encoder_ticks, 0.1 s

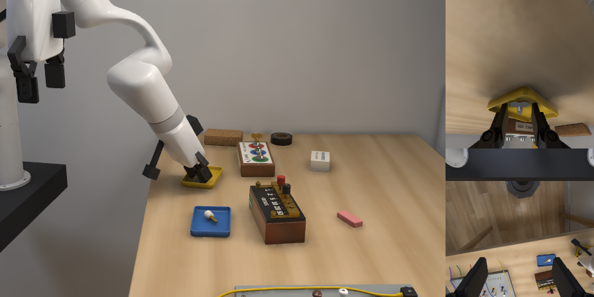R joints 42 -11 2 111 0 81 -136, 362 -37 298, 0 0 -100, 0 100 0, 89. L joints 41 14 -35 136 -52 22 -77, 545 314 34, 35 38 -86, -73 68 0, 36. Camera 777 -885 520, -14 93 -34, 99 15 2
2531,1919,2065,3309,2051,2964,499,89,2514,2207,1654,3600,1454,2298,1167,36

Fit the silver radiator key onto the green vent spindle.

2531,1919,2065,3309,2051,2964,499,89,2514,2207,1654,3600,1454,2298,1167,23
